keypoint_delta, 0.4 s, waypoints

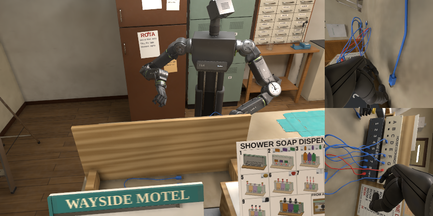R -63 772 1221, -57 68 -46, 63 0 -78, 16, tips 14 20 91, 14 60 91, 5 37 63, -9 34 56, -18 33 49. L 301 978 1093, -10 68 -72, 99 0 -13, 16, tips 14 -20 90, 14 -59 92, 5 -37 62, -9 -34 55, -18 -33 49. Base. Camera 1019, -2 54 84, 100 4 0

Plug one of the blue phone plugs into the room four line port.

R500500500497500503503500496t500499500i500501500m500500500r500500500l501500499 L494539489506500500505500498t500500500m500500500r500500499l500500500 B500500500
